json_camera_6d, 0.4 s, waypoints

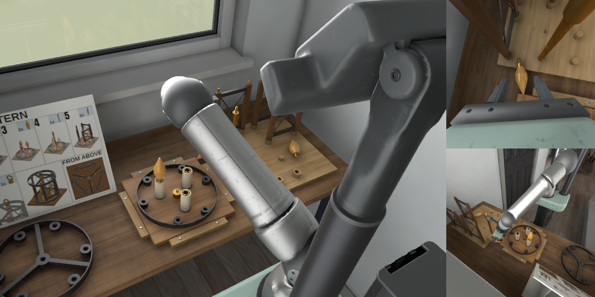R -60 -23 1337, 21 45 87, 72 53 -45, 56. Camera 1719, 10 -74 -67
{"arm": {"position": [-0.060, -0.023, 1.337], "rotation": [0.665, -0.716, 0.213, 0.717, 0.531, -0.451], "gripper": 0.056}}

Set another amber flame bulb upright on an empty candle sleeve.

{"arm": {"position": [-0.053, 0.013, 1.386], "rotation": [0.615, -0.772, 0.158, 0.744, 0.502, -0.442], "gripper": 0.056}}
